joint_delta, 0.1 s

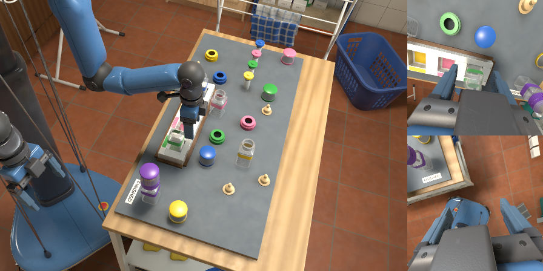R joints -29 -5 138 0 -114 0, 374 -55 1082, 29 16 -95, 48 -88 0, 94. L joints 33 1 117 0 -115 5, 376 410 1000, 5 4 -100, 62 -79 0, 66. Torso joints 802. Base. Camera 946 -81 1950, -44 42 -80, 62 78 7

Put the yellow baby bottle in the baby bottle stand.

L511589386499500524503 B500500500
